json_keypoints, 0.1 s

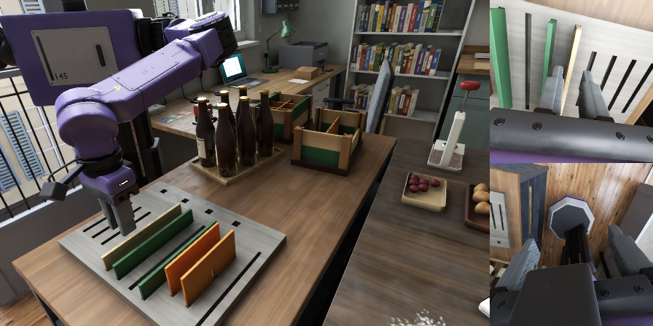R 402 -241 412, 0 0 -100, -35 -94 0, 94. L 581 167 95, -1 0 -100, -66 -75 0, 24. Base. Camera 1026 356 446, -87 9 -48, 13 99 -4
{"right": {"points": [402.4, -241.7, 531.9, 421.7, -188.0, 411.9, 382.3, -294.9, 411.9]}, "left": {"points": [581.6, 165.9, 214.9, 566.2, 150.0, 94.9, 595.3, 183.0, 94.9]}, "base": [0.0, 0.0, 0.000]}

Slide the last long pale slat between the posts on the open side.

{"right": {"points": [401.7, -240.3, 532.4, 421.0, -186.6, 412.4, 381.6, -293.6, 412.4]}, "left": {"points": [583.3, 165.0, 201.6, 568.4, 148.7, 81.6, 598.2, 181.0, 81.5]}}
